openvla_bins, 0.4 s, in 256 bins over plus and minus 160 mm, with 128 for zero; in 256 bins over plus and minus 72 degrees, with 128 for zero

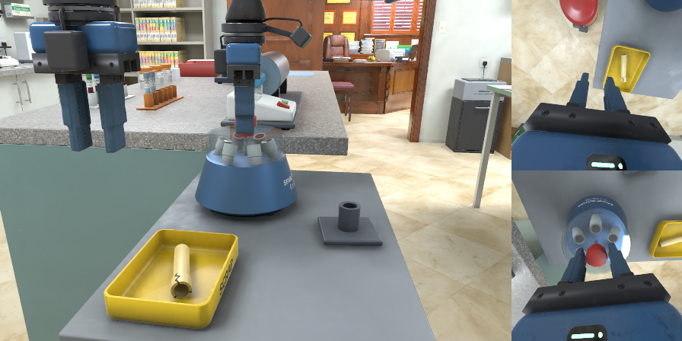R -17 -78 655, 0 95 31, -1 31 -95, 43. L -177 -35 453, 0 95 31, 99 5 -15, 31. Base. Camera 271, 0 -95 -31

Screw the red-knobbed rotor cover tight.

128 128 128 128 41 99 116 128 128 128 128 128 128 83 128 128 128
